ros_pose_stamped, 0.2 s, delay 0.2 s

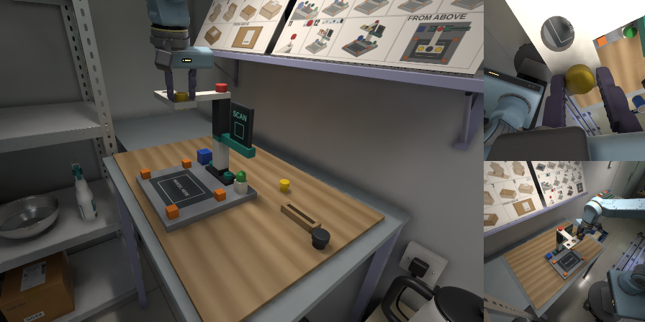R 499 -108 291, 14 9 -99, 57 -82 0, 32. Camera 43 -358 392, 87 19 -44, 24 -97 5
pose: {position: {x: 0.4992, y: -0.1077, z: 0.2915}, orientation: {x: -0.951, y: -0.297, z: -0.080, w: 0.024}}
gripper: {position: 0.0316}

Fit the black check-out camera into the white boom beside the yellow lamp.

pose: {position: {x: 0.4970, y: -0.1089, z: 0.3160}, orientation: {x: -0.951, y: -0.297, z: -0.080, w: 0.024}}
